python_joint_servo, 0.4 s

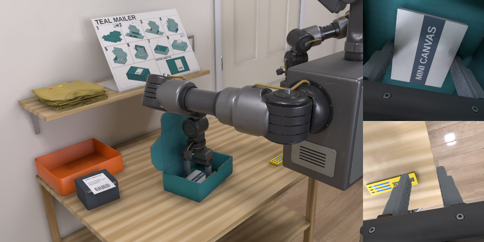R joints 115 51 -119 117 -73 6 -27, 480 -358 176, 9 0 -100, 0 -100 0, 38. L joints 91 14 -117 91 -63 1 91, 524 134 18, 0 0 -100, 97 25 0, 79. Torso joints 730. Camera -368 898 714, 73 -57 -37, -63 -77 -6
right.servo_j([2.010, 0.891, -2.072, 2.039, -1.272, 0.098, -0.468])
right.gripper.move(0.038)
left.servo_j([1.590, 0.252, -2.045, 1.585, -1.100, 0.016, 1.587])
left.gripper.move(0.079)
torso.move(0.730)

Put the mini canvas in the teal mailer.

left.gripper.move(0.094)
